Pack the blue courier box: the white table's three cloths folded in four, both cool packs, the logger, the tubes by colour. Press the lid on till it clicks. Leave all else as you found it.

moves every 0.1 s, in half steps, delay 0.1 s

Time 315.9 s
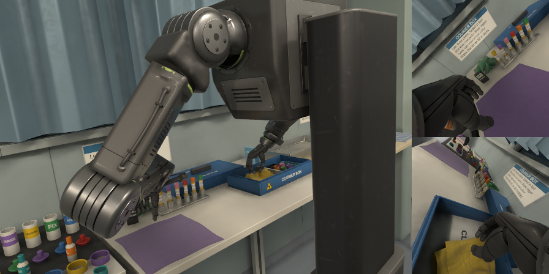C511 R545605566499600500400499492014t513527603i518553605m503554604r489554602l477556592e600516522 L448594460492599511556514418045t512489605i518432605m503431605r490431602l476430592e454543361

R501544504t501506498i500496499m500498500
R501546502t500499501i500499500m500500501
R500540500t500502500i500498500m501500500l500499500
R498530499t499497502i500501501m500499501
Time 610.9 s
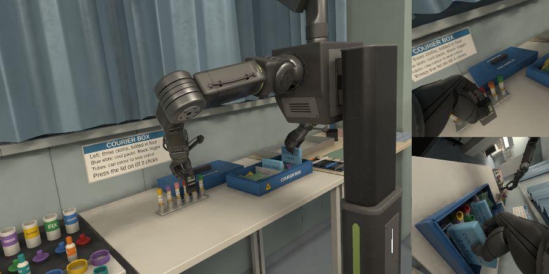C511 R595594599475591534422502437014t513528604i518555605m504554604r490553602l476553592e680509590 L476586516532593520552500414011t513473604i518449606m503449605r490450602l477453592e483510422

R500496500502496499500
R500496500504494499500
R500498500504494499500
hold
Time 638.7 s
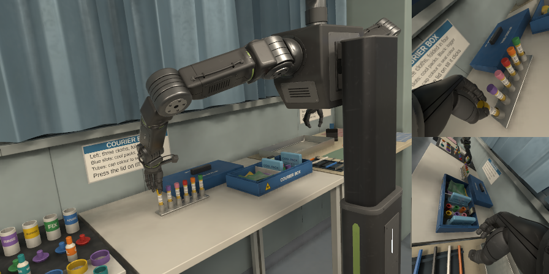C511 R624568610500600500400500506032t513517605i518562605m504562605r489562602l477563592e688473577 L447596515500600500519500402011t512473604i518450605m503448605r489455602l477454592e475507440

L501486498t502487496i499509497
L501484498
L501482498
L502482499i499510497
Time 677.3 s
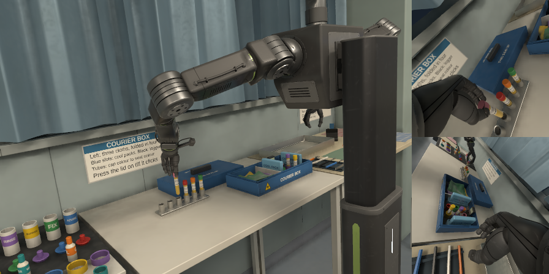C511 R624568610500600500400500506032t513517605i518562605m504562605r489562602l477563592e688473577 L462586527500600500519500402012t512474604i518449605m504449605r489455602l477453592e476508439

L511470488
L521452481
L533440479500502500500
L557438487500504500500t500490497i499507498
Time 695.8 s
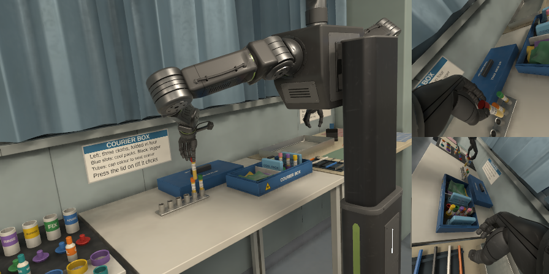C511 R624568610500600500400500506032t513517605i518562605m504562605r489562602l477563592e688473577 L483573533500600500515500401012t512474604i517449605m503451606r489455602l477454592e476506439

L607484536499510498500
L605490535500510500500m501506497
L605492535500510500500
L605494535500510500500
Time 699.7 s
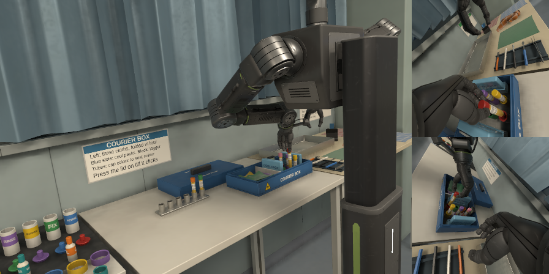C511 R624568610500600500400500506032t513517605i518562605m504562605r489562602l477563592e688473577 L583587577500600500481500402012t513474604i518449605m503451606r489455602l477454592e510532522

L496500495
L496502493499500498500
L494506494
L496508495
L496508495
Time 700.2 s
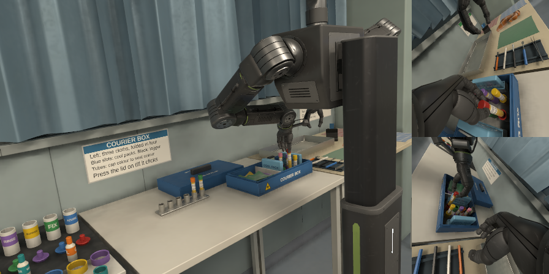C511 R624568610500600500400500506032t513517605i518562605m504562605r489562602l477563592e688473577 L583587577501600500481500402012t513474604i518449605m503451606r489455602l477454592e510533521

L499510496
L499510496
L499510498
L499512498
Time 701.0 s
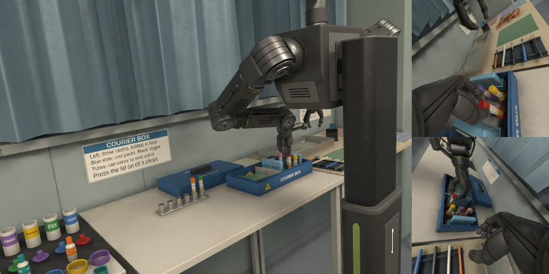C511 R624568610500600500400500506032t513517605i518562605m504562605r489562602l477563592e688473577 L582591577501600500481500402012t513474604i518449605m503451606r489455602l477454592e510534520

L499514496
L499514498
L499514498
L499514498
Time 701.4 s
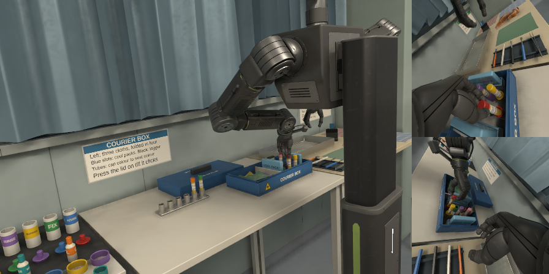C511 R624568610500600500400500506032t513517605i518562605m504562605r489562602l477563592e688473577 L582594577501600500481500402012t512474605i517449605m503451606r489455602l477454592e511536519

L499514498
L499514496
L501512496
L499508496
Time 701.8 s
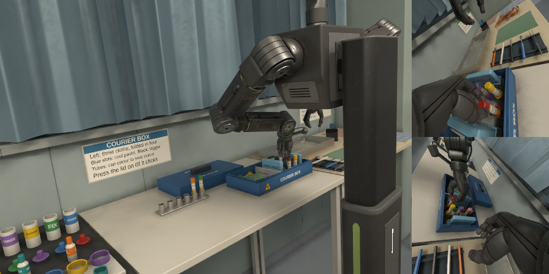C511 R624568610500600500400500506032t513517605i518562605m504562605r489562602l477563592e688473577 L582596577501600500481500402012t512474605i517449605m503451606r489455602l477454592e511537519

L499504498e503496503
Le501496504
hold
hold
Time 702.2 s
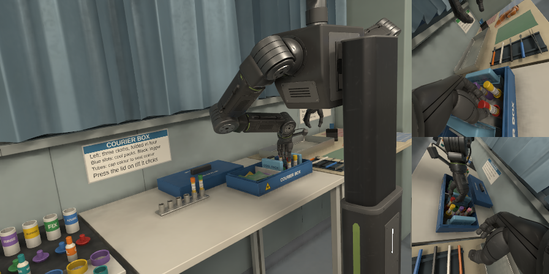C511 R624569610500600500400500506032t513517605i518562605m504562605r489562602l477563592e688473577 L582597577501600500481500402012t512474605i517449605m503451606r489455602l477454592e511536519

hold
Lt500492497m501504498
Lt500497499i500502499m500502499
Lt500501500i500499500m500499500
Lr500499500l500499500
Lt500501500i500498500m500498500r500497500l500497500
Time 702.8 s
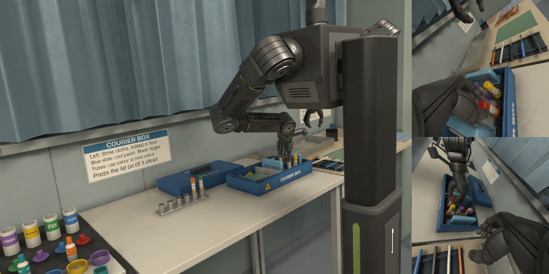C511 R624568610500600500400500506032t513517605i518562605m504562605r489562602l477563592e688473577 L582597577501600500481500402014t512476605i517448605m503450606r489455602l477454592e511536519

Lt500502500i500497500m500498500r500496500l500496500
Lt500504500i500495500m500495500r500494500l500494500
Lm500493500r500490500l500492500
Lt500502500m500495500l500493500
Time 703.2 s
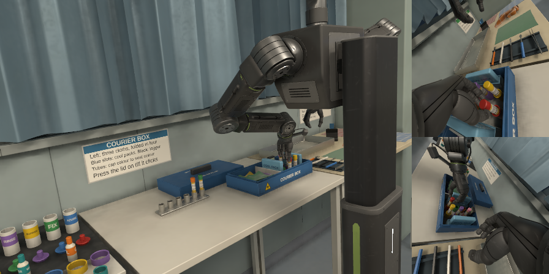C511 R624568610500600500400500506032t513517605i518562605m504562605r489562602l477563592e688473577 L582597577501600500481500402021t512479605i517444605m503446606r489450602l477449592e511536519

Lm500498499r500494500l500493500
hold
L499488496t500499500
L499474496t501500500i500499500m500499500r500499500
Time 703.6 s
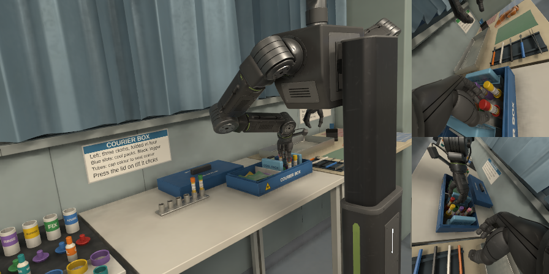C511 R624568610500600500400500506032t513517605i518562605m504562605r489562602l477563592e688473577 L582597577501600500481500402025t512480605i517442606m503442605r489442602l477441592e511536519

L491454492502498499500l499499500
L481440485t500501500r500499500
L458440473501494502500t500502500i500498500m501498500r500498500l500498500e453470489
L434446464501492502500t500501500i500499500m501499500e436468476
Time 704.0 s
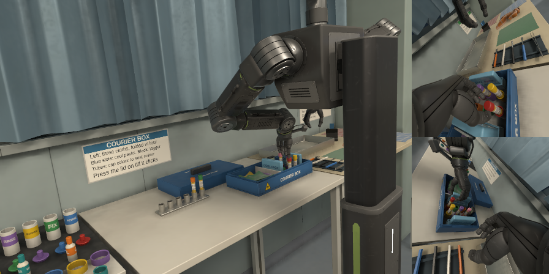C511 R624569610500600500400500506032t513517605i518562605m504562605r489562602l477563592e688473577 L581590576501600500482500402026t513480605i517441606m503441605r489441602l477439592e507534519

L414462457501488502500t500502500i500498500m500498500r500498500l500498500e427470460
L404474458500488500500i500499500
L398484460500488500500t500502500i500498500m500498500r500498500l500498500
L395488463500488500500i500499500m500499500r500499500l500499500
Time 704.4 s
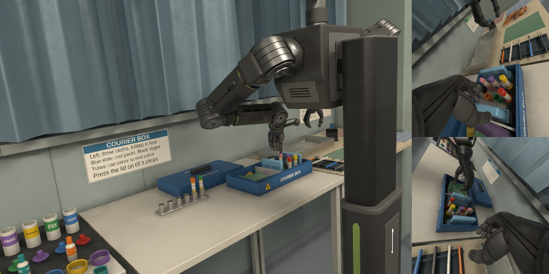C511 R624568610500600500400500506032t513517605i518562605m504562605r489562602l477563592e688473577 L568584570500600501488501401030t513482605i517439606m503439605r489439602l477437592e496529511

L391490466500486500500t500502500i500499500m500499500r500499500l500499500
L388492469498486501500i500499500m500499500l500499500e434468428
L386494470498486501500e438464427
L386496470500486500500e441462424
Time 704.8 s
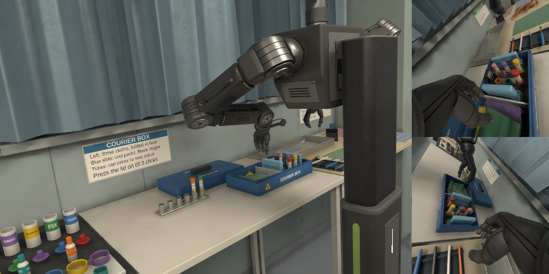C511 R624568610500600500400500506032t513517605i518562605m504562605r489562602l477563592e688473577 L551582565501600501495501400033t512484605i518438606m503438605r489438603l477436592e485525499

L388498467500486500500
L388498467501486502500
L388498467501486502500
L389500467500486500500
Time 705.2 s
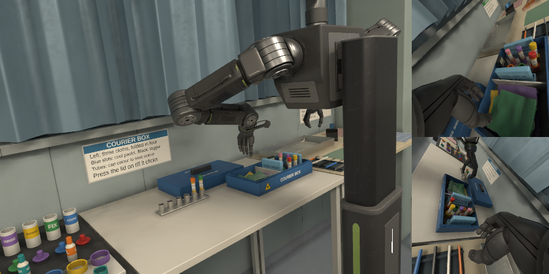C511 R624568610500600500400500506032t513517605i518562605m504562605r489562602l477563592e688473577 L534582561500600501502501400033t512484605i518438606m503438605r489438603l477436592e477520487

L387502466500484500500
L387504466500484500500e477466423
L387508466500484500500e480466429
L389510465500484500500
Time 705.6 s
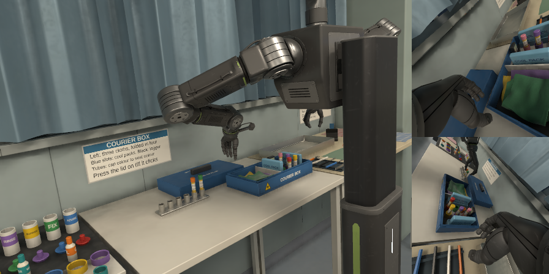C511 R624568610500600500400500506032t513517605i518562605m504562605r489562602l477563592e688473577 L516583556500600501510501401033t512484605i518438606m503438605r489438603l477436592e473515474

L391512464500486500500
L393512464501488502500
L397516463501490502500
L400522461
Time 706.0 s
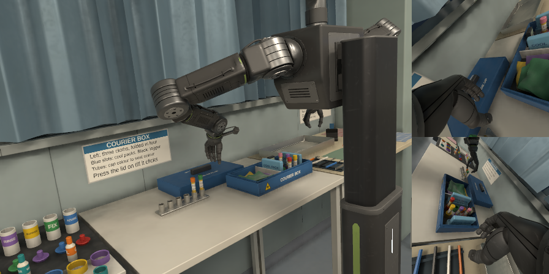C511 R624568610500600500400500506032t513517605i518562605m504562605r489562602l477563592e688473577 L499585551500600501517501402033t512484605i518438606m503438605r489438603l477436592e472511464

L414536464
L432552469
L455558476
L475554487e504516507
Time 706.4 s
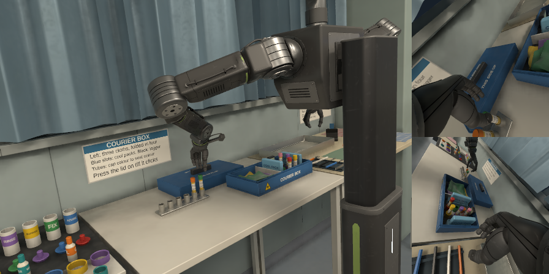C511 R624568610500600500400500506032t513517605i518562605m504562605r489562602l477563592e688473577 L486591545500600501519501402033t512484605i518438606m503438605r489438603l477436592e472512458

L489538493500500500500
hold
L501508498
hold
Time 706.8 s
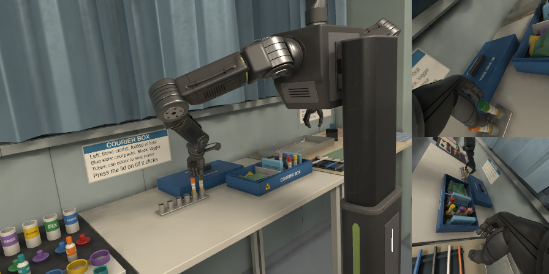C511 R624568610500600500400500506032t513517605i518562605m504562605r489562602l477563592e688473577 L484597544500600500519500402033t512484605i518438606m503438605r489438603l477436592e472513460

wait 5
L502500499
hold
hold
hold
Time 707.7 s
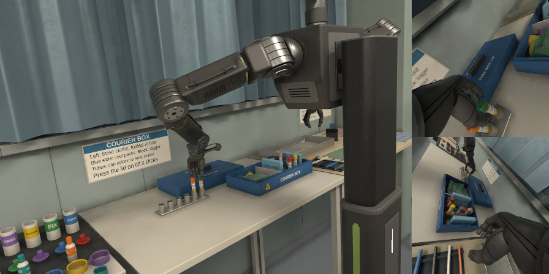C511 R624568610500600500400500506032t513517605i518562605m504562605r489562602l477563592e688473577 L484597545500600501519501402033t512484605i518438606m503438605r489438603l477436592e472513460

Lt500498500i500503500m500502500r500503500l500501500
Lt500494500i500506500m500505500r500506500l500504500
Li500506500m500505500
Lt500495500i500506500m500505500r500506500l500504500
Lt500495500i500506500m500505500r500506500l500504500
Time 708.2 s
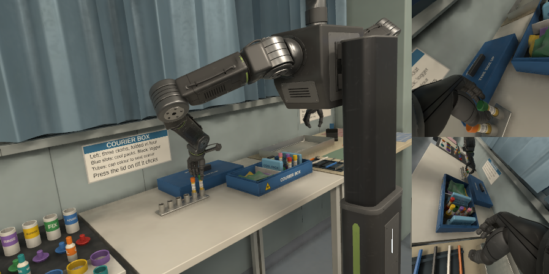C511 R624568610500600500400500506032t513517605i518562605m504562605r489562602l477563592e688473577 L484597544500600501519500402022t513478605i517444606m503443605r489444603l477440592e472513460

Lt500496500i500506500m500505500r500506500l500505500
Lt500496500i500506500m500505500r500506500l500505500
Lt500495500m500505500l500505500
Lt500498499i500503499m500501499r501504499l500507500
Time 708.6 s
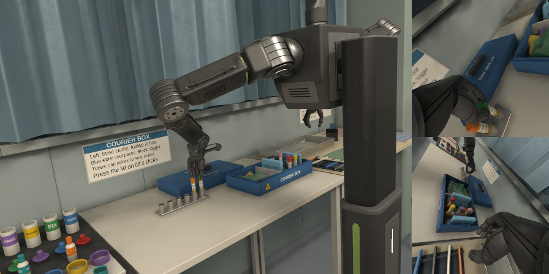C511 R624568610500600500400500506032t513517605i518562605m504562605r489562602l477563592e688473577 L484597545500600501519501402013t513475605i518450606m503448606r489451603l477446592e472513460

Lt501492497i500505498m500501499r501504499l500507500
Lt501486495i500507497m500503498
Lt501484495i499508497r500501500
Lm500505498
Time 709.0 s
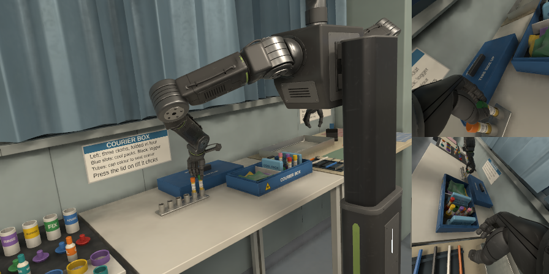C511 R624568610500600500400500506032t513517605i518562605m504562605r489562602l477563592e688473577 L484597545500600501519500402010t513473604i518451605m503447605r490455602l477453592e472513460

Lt501487496
hold
L499498498
hold
hold
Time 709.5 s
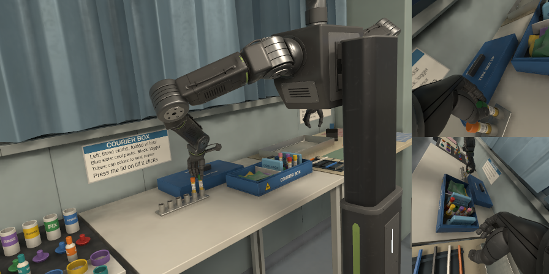C511 R624568610500600500400500506032t513517605i518562605m504562605r489562602l477563592e688473577 L484597545500600501519501402010t512472604i517451605m503448605r490455602l477453592e472513460

hold
L501496498
L501490498
L501486498
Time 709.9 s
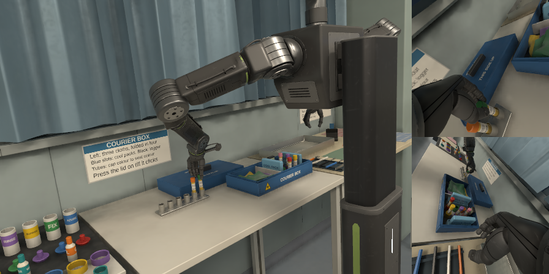C511 R624568610500600500400500506032t513517605i518562605m504562605r489562602l477563592e688473577 L484597544500600501519500402010t512472604i517451605m503448605r490455602l477453592e472513460

L499484498
L499484498
L499484498
L501484498
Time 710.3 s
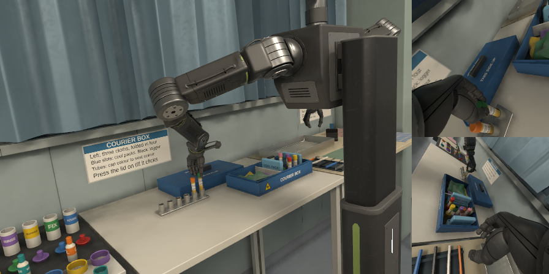C511 R624568610500600500400500506032t513517605i518562605m504562605r489562602l477563592e688473577 L484594545500600501519501402010t512472604i517451605m503448605r490455602l477453592e472512459

L501482498
L501482498
L499482498
L499482498
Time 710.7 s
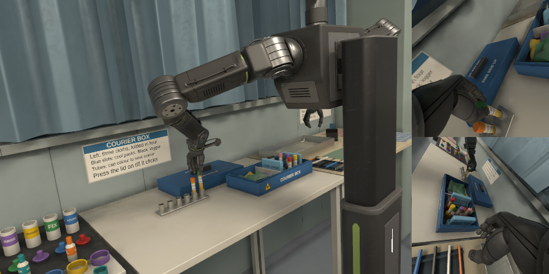C511 R624568610500600500400500506032t513517605i518562605m504562605r489562602l477563592e688473577 L484592545500600501519501402010t512472604i517451605m503448605r490455602l477453592e472510458

L501484498
L501484498
L501484498
L499482498
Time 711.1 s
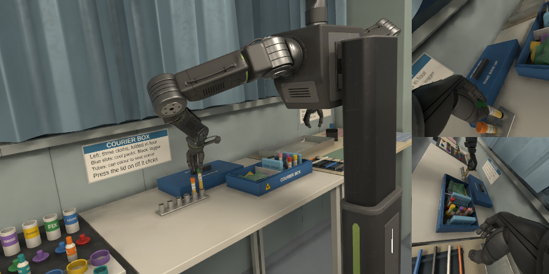C511 R624568610500600500400500506032t513517605i518562605m504562605r489562602l477563592e688473577 L484589544500600501519500402010t512472604i517451605m503448605r490455602l477453592e471509458

L499482498
L501484498
L501488498
hold
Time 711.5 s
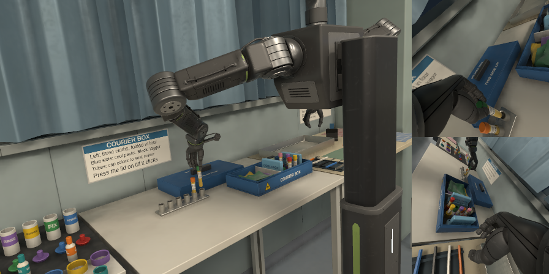C511 R624568610500600500400500506032t513517605i518562605m504562605r489562602l477563592e688473577 L484587544500600501519500402010t512472604i517451605m503448605r490455602l477453592e471508457

hold
hold
hold
L505484494t500487496m501506498
L509470489
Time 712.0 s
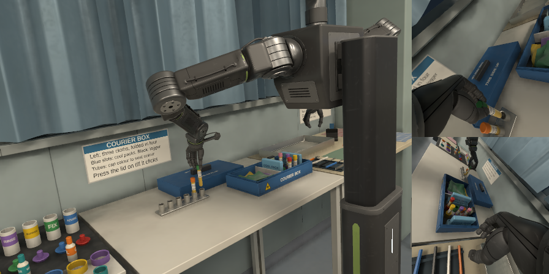C511 R624568610500600500400500506032t513517605i518562605m504562605r489562602l477563592e688473577 L484586544500600501519500402010t512472604i517451605m503448605r490455602l477453592e471507457

L519452482
L531440478
L555438487500504500500
L576440502500508500500
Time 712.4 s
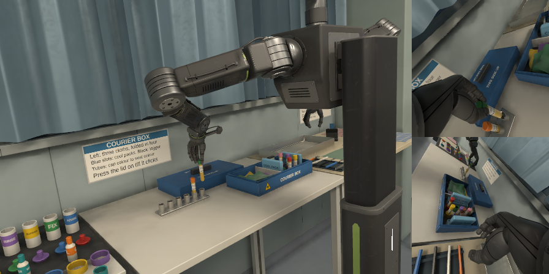C511 R624568610500600500400500506032t513517605i518562605m504562605r489562602l477563592e688473577 L488578542500600501519501402010t512472604i517451605m503447605r490455602l477453592e471504453

L598452518500512500500e494496542
L610462531500514500500
L614474538500514500500
L612484539499514498500
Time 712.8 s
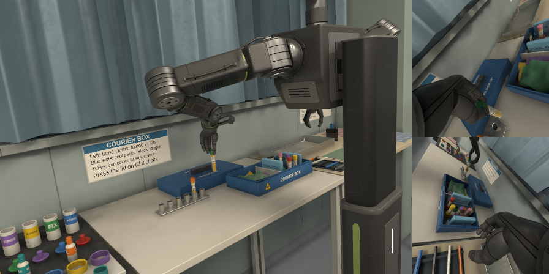C511 R624568610500600500400500506032t513517605i518562605m504562605r489562602l477563592e688473577 L504572546500600501513501401010t512472604i517451605m503447605r490455602l477453592e470505461

L610490539499514498500
L608492540499516498500e510522600
L607494543500516500500e515522604
L608494544502516499500e523522608
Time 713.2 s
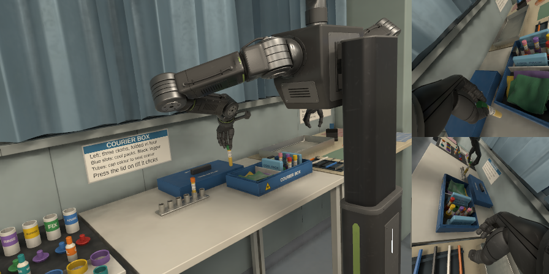C511 R624568610500600500400500506032t513517605i518562605m504562605r489562602l477563592e688473577 L521570553500600500505500400010t512472604i517451605m503447605r490455602l477453592e471509476

L608496546502516499500
L606496547502516499500
L606496547500516500500t502487496m501507497
L605498549500516500500
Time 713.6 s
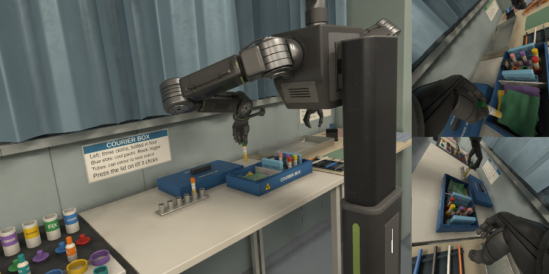C511 R624569610500600500400500506032t513517605i518562605m504562605r489562602l477563592e688473577 L537570561500600500496500400010t512472604i517451605m503447605r490455602l477453592e476513492

L606498551500516500500e557518604
L606500553502516499500e562514600
L604500554502516499500e567510597
L604502554502516499500
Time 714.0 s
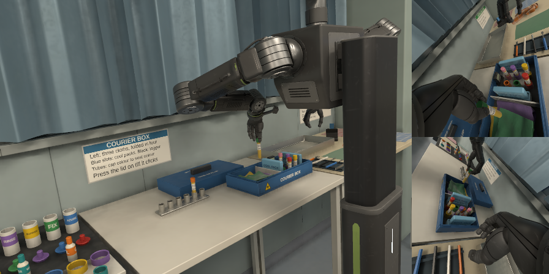C511 R624568610500600500400500506032t513517605i518562605m504562605r489562602l477563592e688473577 L554570570500600500488500401010t512473604i517451605m504448605r490455602l477453592e486515508

L600504555502514499500
L597508556501510498500
L591522558
L582540556e585528558
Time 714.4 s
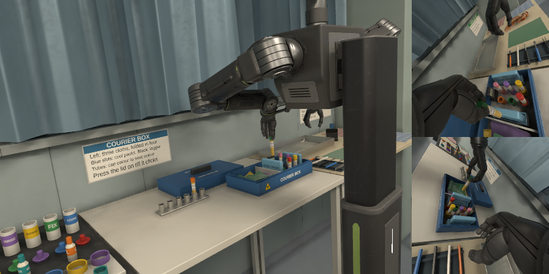C511 R624568610500600500400500506032t513517605i518562605m504562605r489562602l477563592e688473577 L569572579500600500482500402010t513473604i517451605m504448605r490455602l477453592e497518520

L561562542502502499500
L537574524
L517572509
L504560501
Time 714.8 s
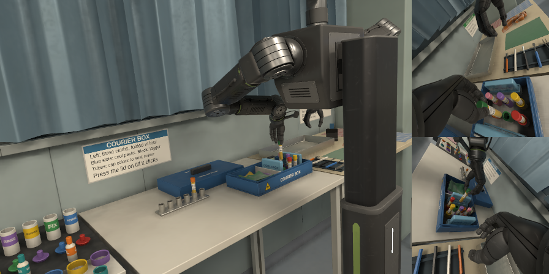C511 R624569610500600500400500506032t513517605i518562605m504562605r489562602l477563592e688473577 L577582585501600500481500402010t513473604i517451605m504448605r490455602l477453592e507524525

L499540498
L499522498500500500500
hold
hold
